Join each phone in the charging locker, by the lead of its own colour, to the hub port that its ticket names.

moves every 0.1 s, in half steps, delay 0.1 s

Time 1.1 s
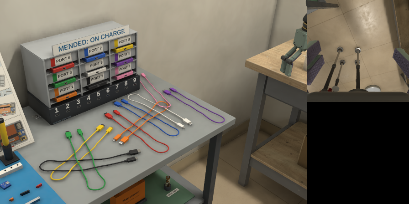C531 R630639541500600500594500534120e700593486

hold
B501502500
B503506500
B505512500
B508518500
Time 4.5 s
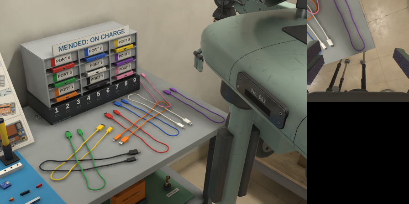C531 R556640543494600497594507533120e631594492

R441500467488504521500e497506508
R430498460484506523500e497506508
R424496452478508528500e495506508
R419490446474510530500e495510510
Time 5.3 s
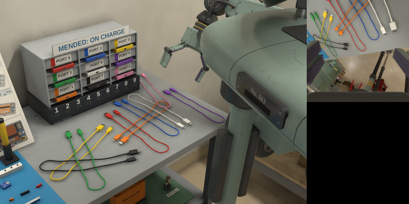C531 R523635522455584470586550510120e628596496

R410442425448520530500e495516514
R412432427442522529500e495516514
R414420429436524527500e493518517
R423414436432524522500e493520517
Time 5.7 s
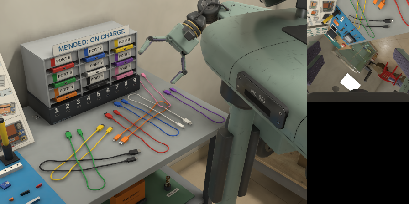C531 R503622506433557451573564475120e626598499

R427408444423526518500e491520517
R434406457417524513500e489520519
R439408471410524507500e488524521
R443414485406524502500e488526521
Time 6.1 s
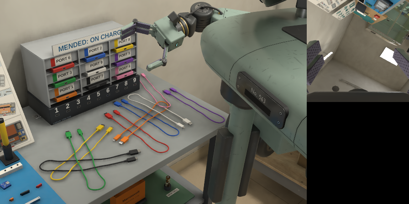C531 R488602495419518444558543431120e624600502

R448428498403522496500e486522519
R450442508401520490500e486520519
R451460518396518482500e484520519
R454482522394514475500e484526521
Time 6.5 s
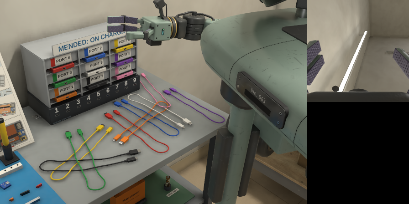C531 R477588495411486457545481413120e621604506

R456508522395512470500e484528521
R457532516395510464500e484522519
R460556505396508458500e481518518
R467576493398506452500e481522518
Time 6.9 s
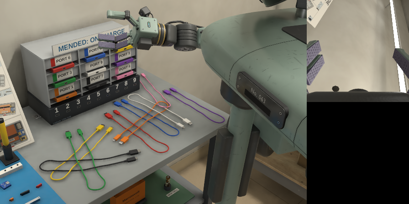C531 R467591499404483477526416453120e617607511

R474594476397504444500e479520518
R482608457397502438500e475516518
R495620442396504428500e473510518
R509626433399508420500e465504519
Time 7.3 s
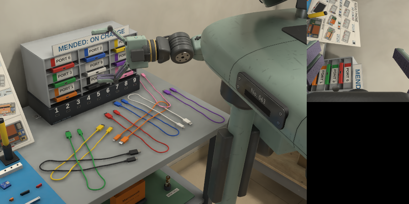C531 R462613492402512483484405528120e612612514

R521610442413514419500e465498519
R529588460430522423500e463492517
R532568479444528430500e465490515
R534552495455534435500e467490515
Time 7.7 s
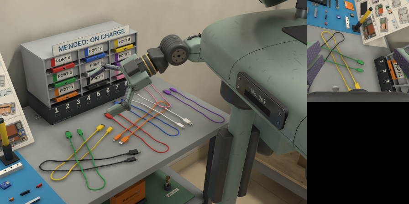C531 R467634481418551475451460578120e605612518

R531538510465538443500e465482511
R530526520474542448500e465484511
R530518524478546452500e463482509
R528510528482546457500e469484509
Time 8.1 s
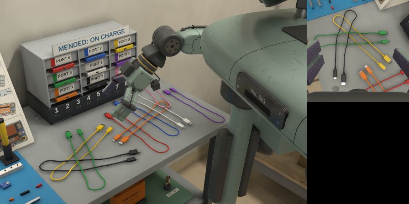C531 R474642484438576480470500595120e599610521

R528504528487546463500e470480504
R530500528491548465500e470484506
R530496528493548468500e470486504
R528494526496544472500e474486504
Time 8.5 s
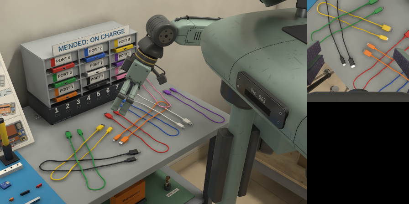C531 R480643489455589491506513599120e593607522

R528490526498542474500e474488504
R526488522500540478500e476486502
R526488520500540480500e478488502
R524486518501536484500e480490502
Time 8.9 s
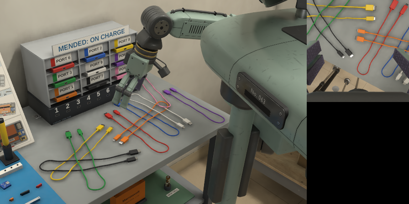C531 R487641494471596501539511592120e588605523

R521486516503530486500e484490501
R519486514503528488500e484492501
R515488511503524490500e486494501
R515490509503520492500e488496501
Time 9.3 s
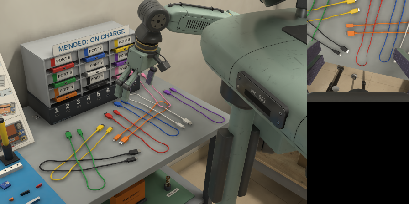C531 R491637498481598508559505580120e584603523

R513490507504518494500e490496501
R508492505502514496500e494496500
R504496504502508496500e494496500
R504498504502504498500
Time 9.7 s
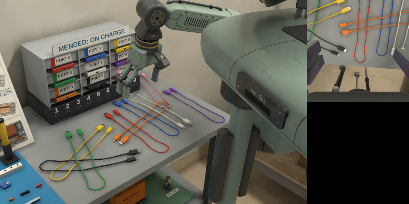C531 R493636499486598512569501573120e582602524

hold
hold
hold
R488506499500502500460
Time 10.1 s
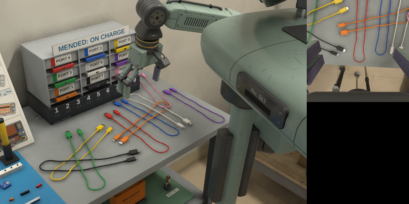C531 R494636500487598512570500572120e582602524

R474514498500504500460
R452528500500508498460
R432540500500512498460
R416548499500516500460
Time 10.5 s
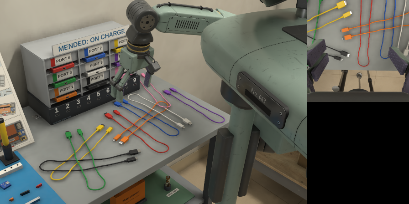C531 R486640499489599513573499569103e577601524

R410550499500520502460
R406554500500522502460e411504497
R406554500500522502466e411508493
R409554497500520502500e411514489
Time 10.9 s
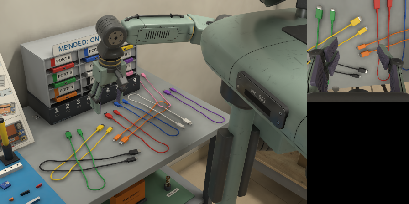C531 R467651499491599514582499557066e558602525

R414556499500518502500e419520489
R430548500500512502500
R446540498500508502500
R466526499
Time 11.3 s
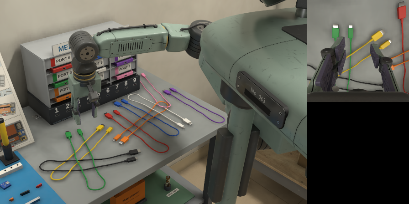C531 R450662499493599515588499547046e540606522

R480514500
R492504501
R498502500
hold
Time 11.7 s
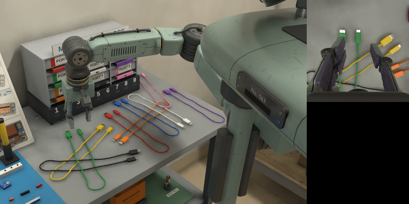C531 R446665499492599515589500546046e536608521

hold
R500512500500500500475
R500526500
R500542502500502500500
R500550502e502516504
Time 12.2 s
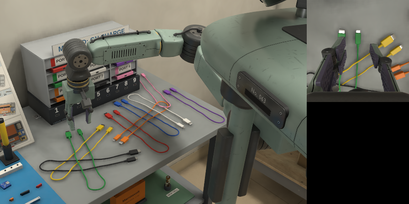C531 R446667499492599515589500546041e536610522

R500544500e500512502
R500524500e500510502
R500510500
R500506500
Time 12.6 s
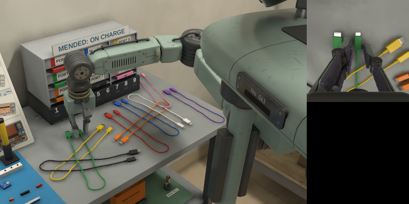C531 R446676499492599515589500546021e536613522

R500502500
R500502500500500500479
hold
hold
hold
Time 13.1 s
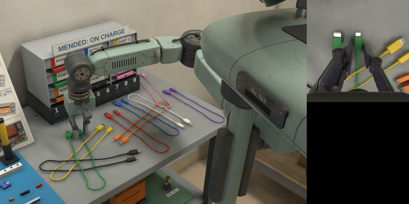C531 R446676499492599515589500546018e536613522

hold
hold
hold
hold
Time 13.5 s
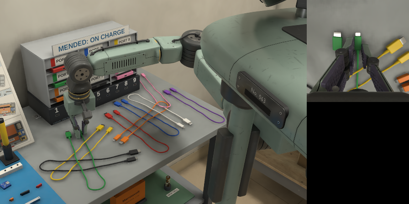C531 R446676499492599515589500546012e536613522

hold
hold
R496488496500498500500
R491476489500488500500
R478470476500462500500
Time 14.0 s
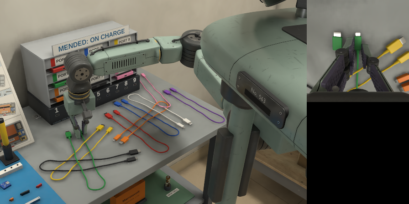C531 R446676499492599515589500546012e535613522

R469474466500434500500e485494493
R465484463500416500500e483502493
R465492463500410500500e484514495
R463500463498408500500e477520494
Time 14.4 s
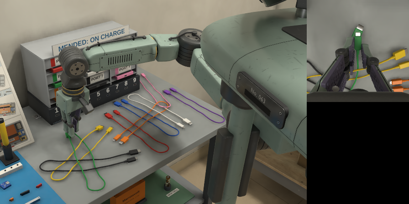C531 R440671493487599511562500579012e532612521

R465508465498412500500e477524494
R467518465498422502500e475526492
R469526470500438502500
R480526480500464502500
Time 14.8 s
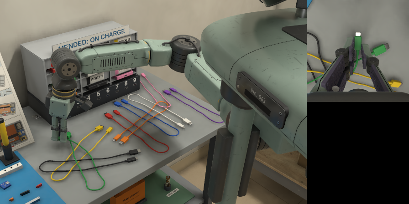C531 R433672485483599500502501600012e527617519

R491522489500486500500
R498512496
hold
hold
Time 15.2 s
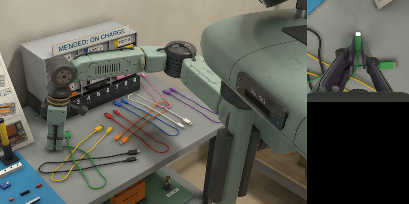C531 R430676482484599497486501599012e524621518

hold
R500500500500500500510
R500500500500500500508
hold
hold
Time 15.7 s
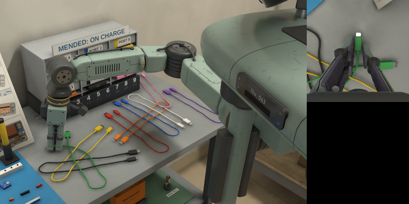C531 R430676482484599497486501599018e524621518

R500494500
R504482502
R510460503500504500500
R521436508500508500500
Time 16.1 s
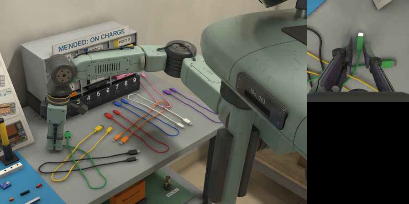C531 R430675482484599497486501599020e524620518

R531430514500526500526e529454508
R540442521500556500500e533450507
R544458523500576500500e535458507
R544470525500584498500e533464505
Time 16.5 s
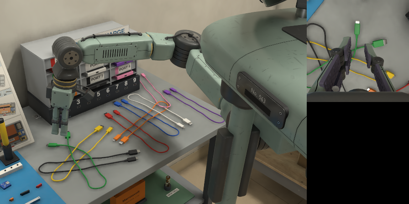C531 R437661485483599501508501600028e530611520

R542480525500586498500e526466502
R542486525502588498500e524466500
R544494525502588498500e522468498
R542498525500586500500e520474498
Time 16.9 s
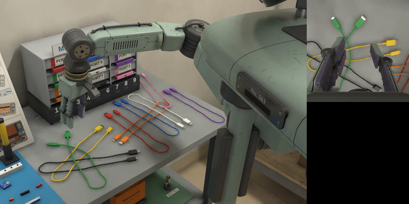C531 R446656490487599511566500575046e536604520

R542504525500586500500e520480500
R542508527500588498500e518478499
R542514527500586498500
R544522528500584500500
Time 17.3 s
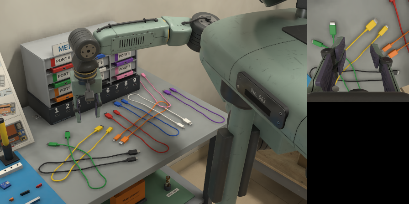C531 R455657496497599517598500520046e541599520

R544526526500572500500
R540528525500552498500e527498506
R532526519500532498500
R519516512500514500500
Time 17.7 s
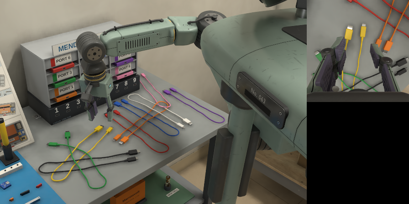C531 R465662501506599516595500468046e546598522

R510508505
R504504502
hold
hold
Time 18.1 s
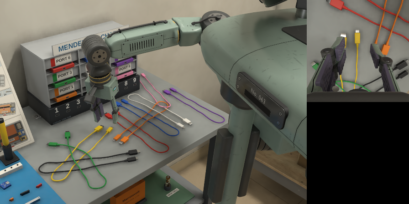C531 R468665503507599515593500462046e549599522

hold
R500510500500500500474
R500526502
R500542502
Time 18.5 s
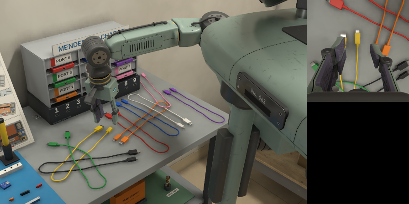C531 R468666503507599516593500462043e549599522

R500552500
R500542500
R500526500
R500512500
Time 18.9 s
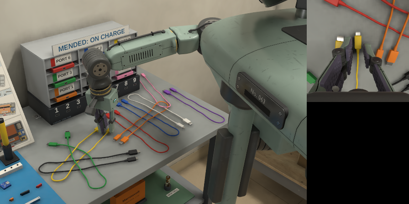C531 R467675503507599515593499462020e548604524

R500504500
R500502500
R500502500500500500480
hold
hold
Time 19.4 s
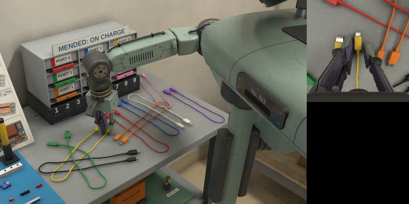C531 R467676503506599516593500462018e548605524

hold
hold
hold
hold
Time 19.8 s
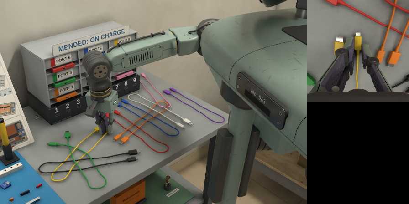C531 R467676503507599516593500462012e548605524

hold
hold
hold
R502488494e500486496
R505476484500506500500
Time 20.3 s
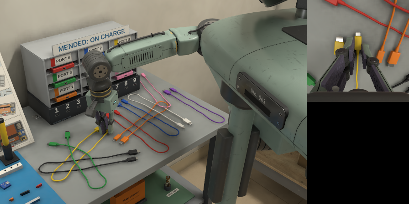C531 R467676503507599515593500462012e548605524

R511468459500520500500
R515472437500536500500
R518486424500546498500e479476488
R520498422498550498500e477480488
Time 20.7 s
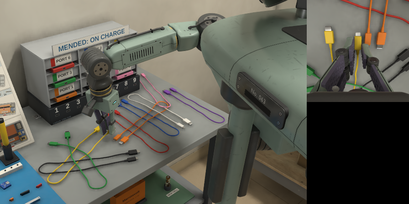C531 R470670493509599514584500446012e547601522

R517512434498540500500e481478488
R512522451498528500500e481424461
R509524465500520500500e480376431
R504518480e485408443
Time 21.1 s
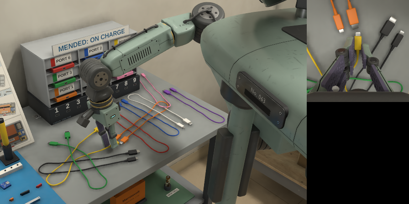C531 R473674481513598511567499426012e542591517

R501514492498504500500e492466477
R502510500
hold
hold
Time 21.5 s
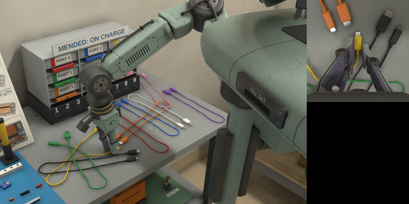C531 R474676479514599510564499423012e539580510

hold
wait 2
R500500498500498500510
R500500500500498500508
R500500500500500500500
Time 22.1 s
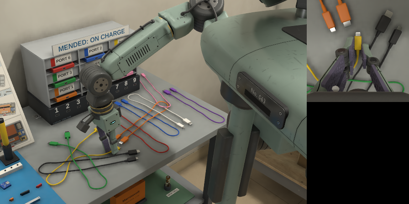C531 R474676478513599510565499424012e539580510

hold
R498492498
R496480498
R496458500500498500500e513506509
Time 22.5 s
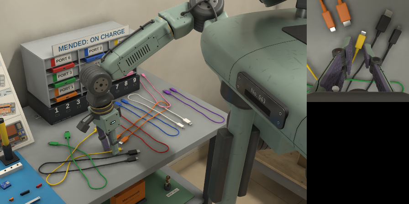C531 R474676478513599510565499424020e539580510

R493432509500494502500e522526524
R492424531500476502526e531550540
R497436558500450500500e536574549
R500456578502432498500e540574547
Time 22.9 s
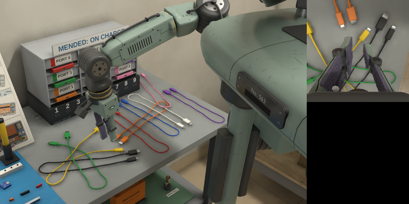C531 R472663481511599511571500429020e544584515

R503474582502422500500
R503488582500416500500
R503496582500414500500
R503502580502414500500e553532516
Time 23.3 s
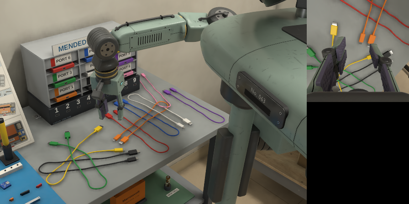C531 R473656498504599515597500477046e554597523

R505504582502414500500e553532514
R504510580502418500500e549536512
R501522584500420502500e547546512
R502530578500434502500e537544509
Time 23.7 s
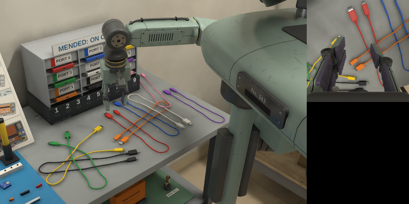C531 R473657515494599515592500538046e565605526

R501532566502454500500
R502528544502472500500
R500520526
R501510512
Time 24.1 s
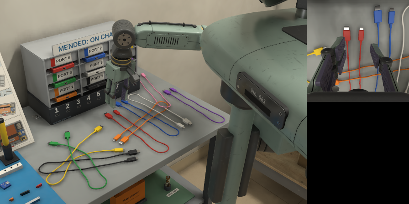C531 R474663529488599512572500569046e571613528

R500502504
hold
hold
R500512500500502500474
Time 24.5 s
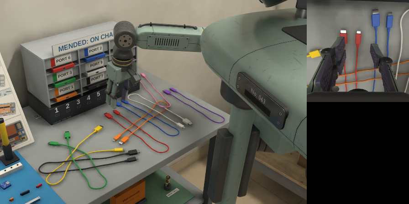C531 R474665531488599512571500570046e571614528

R500526500500506500500
R500544498500508500500
R500552498500508500500e498516502
R500542500500506500500e502514502
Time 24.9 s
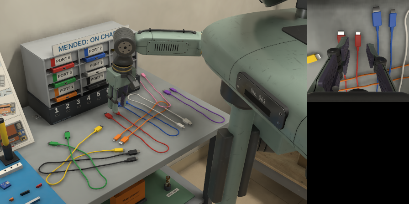C531 R474672531489599512574500567028e571617528

R500526500
R500512500
R500506500
R500502500500500500480
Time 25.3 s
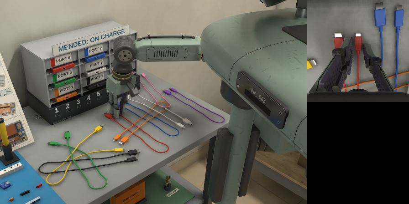C531 R474676531489599513576500565020e571619528

hold
hold
hold
hold
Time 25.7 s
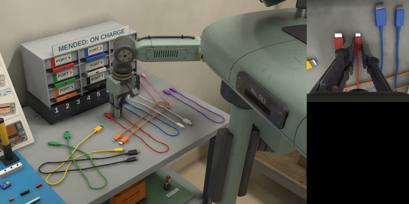C531 R474676531489599513576500565013e571619528

hold
hold
hold
R502486502500496500500
